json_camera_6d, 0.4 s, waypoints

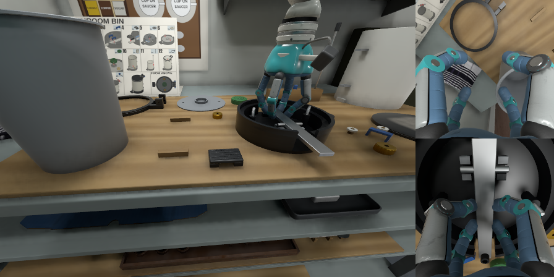R 154 -61 330, 0 86 50, -75 -33 57, 28, tips 0 -21 122, 21 0 122, 0 21 122, -21 0 122. L -238 -284 237, 0 72 69, 100 -6 7, 62, tips 0 38 123, 37 0 123, 0 -37 123, -37 0 123. Base. Head 0 32. Camera 167, 0 -85 -52
{"right": {"position": [0.154, -0.061, 0.330], "rotation": [-0.660, 0.378, -0.649, -0.751, -0.331, 0.571], "gripper": 0.028, "thumb": [0.000, -0.021, 0.122], "index": [0.021, 0.000, 0.122], "middle": [0.000, 0.021, 0.122], "ring": [-0.021, 0.000, 0.122]}, "left": {"position": [-0.238, -0.284, 0.237], "rotation": [-0.091, -0.690, 0.718, 0.996, -0.063, 0.067], "gripper": 0.062, "thumb": [0.000, 0.038, 0.123], "index": [0.037, 0.000, 0.123], "middle": [0.000, -0.037, 0.123], "ring": [-0.037, 0.000, 0.123]}, "base": [0.000, 0.000, 0.000], "head": [0.000, 0.550]}

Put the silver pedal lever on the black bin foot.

{"right": {"position": [0.154, -0.051, 0.337], "rotation": [-0.660, 0.378, -0.649, -0.751, -0.327, 0.573], "gripper": 0.014, "thumb": [0.000, -0.006, 0.115], "index": [-0.001, 0.000, 0.111], "middle": [0.000, -0.002, 0.110], "ring": [0.001, 0.000, 0.111]}, "left": {"position": [-0.238, -0.284, 0.238], "rotation": [-0.082, -0.681, 0.728, 0.997, -0.057, 0.060], "gripper": 0.062, "thumb": [0.000, 0.038, 0.124], "index": [0.038, 0.000, 0.123], "middle": [0.000, -0.038, 0.123], "ring": [-0.038, 0.000, 0.123]}, "base": [0.000, 0.000, 0.000], "head": [0.000, 0.550]}
